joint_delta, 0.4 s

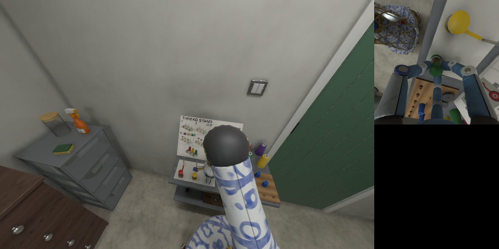R joints -49 34 -28 122 31 31 1, 410 160 60, 0 0 -100, 100 -6 0, 21, tips 0 -20 146, 15 10 145, -14 11 146. Torso joints 551. Base. Camera 22 176 785, 73 23 -65, 30 -95 0

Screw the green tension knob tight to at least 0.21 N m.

R396541375499621548919485t500515493i485489491m517486489 B500500500
